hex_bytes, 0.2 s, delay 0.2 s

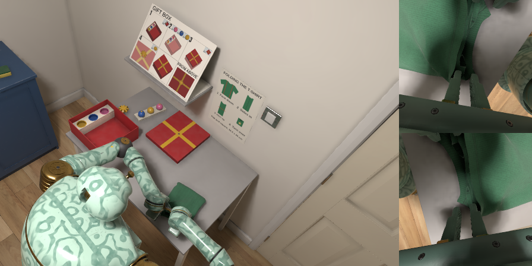R 129 1291 500, 13 97 22, 52 -26 81, 17. L 30 1291 566, 14 97 22, -53 26 -81, 17. Base. Camera 2097, 13 77 63, 99 -16 0

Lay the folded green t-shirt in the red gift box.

8107F77C3888804800C3180B8027B577A7FF802C36800800800
